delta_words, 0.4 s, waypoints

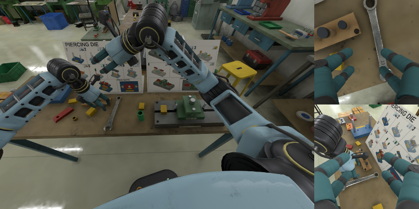R -184 201 355, -78 54 30, 36 0 93, 55, tips 19 -36 131, 19 36 131, -19 36 131, -19 -36 131. L -285 419 327, 6 99 15, 94 -1 -33, 46, tips 19 31 131, 19 -31 131, -19 -31 131, -19 31 131. Base. Camera 504, 0 79 61, 100 0 0

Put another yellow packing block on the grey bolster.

R left 121 down 113 near 14 tipnear 1 cw 2 tipright 4t500500500i500500500m500500500r500500500 L left 163 down 14 near 1 tipnear 6 cw 10 tipleft 3 open 1t500500500i500499500m500499500r500500500 B500500500
